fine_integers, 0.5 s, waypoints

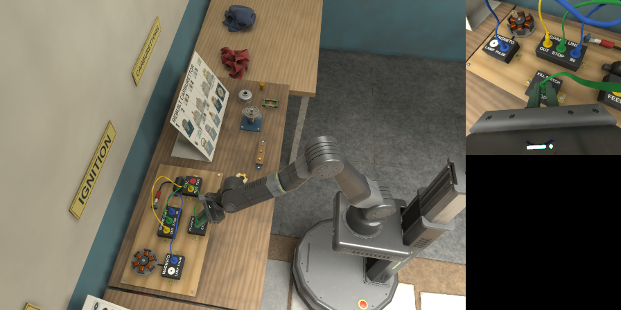R 717 147 69, 56 33 -76, 50 -86 0, 11. Base. Camera 454 674 1420, 12 -53 -84, -98 -18 -3
71697,14668,6928,-26907,-7275,-9991,1054,0,0,0

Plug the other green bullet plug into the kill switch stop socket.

71599,14711,5706,-26965,-7286,-9870,0,4,-18,0
